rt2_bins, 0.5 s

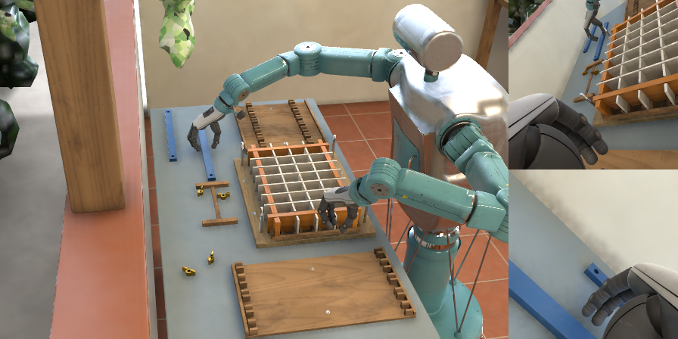R 723 -274 827, 0 0 -100, 100 1 0, 36, tips 15 21 124, 24 72 125, 7 72 125. L 469 348 968, 0 0 -100, -64 77 0, 16, tips 15 -31 124, 23 -62 126, 6 -62 126. Base. Camera 885 1473 1933, -15 -81 -56, -99 17 2

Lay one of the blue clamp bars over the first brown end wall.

0 128 128 120 128 128 128 201 128 132 128 128 122 128 128 122 128 128 128 128 128 128 128 213 128 128 128 128 128 128 128 128 128 128 128 128
